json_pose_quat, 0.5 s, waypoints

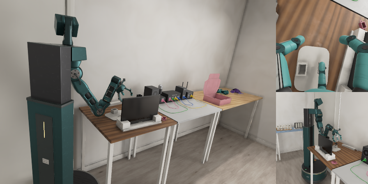R 498 -241 947, 52 -37 -77, -68 -73 -11, 91, tips 0 -54 152, 46 27 153, -47 27 152. Base. Camera -874 -708 1408, 93 24 -27, 28 -95 11
{"arm": {"position": [0.498, -0.241, 0.947], "rotation": [0.075, 0.868, -0.362, 0.332], "gripper": 0.091, "thumb": [0.000, -0.054, 0.152], "index": [0.046, 0.027, 0.153], "middle": [-0.047, 0.027, 0.152]}, "base": [0.000, 0.000, 0.000]}

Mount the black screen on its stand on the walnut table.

{"arm": {"position": [0.609, -0.105, 0.888], "rotation": [0.017, 0.958, -0.271, 0.088], "gripper": 0.092, "thumb": [0.000, -0.054, 0.153], "index": [0.046, 0.026, 0.153], "middle": [-0.046, 0.027, 0.153]}}
